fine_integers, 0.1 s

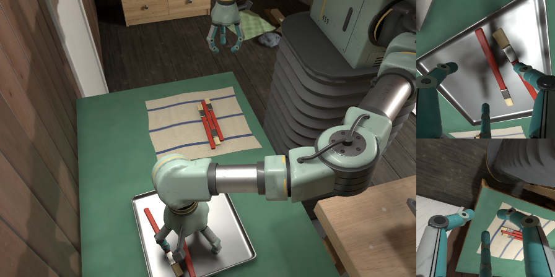R 354 -190 127, 1 5 -100, 13 99 5, 48, tips 0 -32 146, 28 16 147, -28 16 147. L 575 389 35, -8 -2 -100, 98 20 -8, 112, tips 0 64 146, 55 -32 147, -56 -32 147. Base. Camera 613 714 753, -14 -63 -76, -98 22 0
35375,-18979,12656,2003,31291,791,4778,0,-3182,14643,2763,1597,14658,-2765,1597,14658,57525,38885,3543,-19495,-23924,1011,11184,0,6371,14611,5525,-3165,14671,-5571,-3226,14688,0,0,0

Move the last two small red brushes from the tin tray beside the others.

35356,-18966,12675,2002,31288,801,4833,0,-3199,14644,2722,1562,14610,-2723,1561,14609,58980,38167,4271,-19699,-24171,491,11178,0,6354,14677,5521,-3152,14680,-5578,-3226,14680,15,15,1
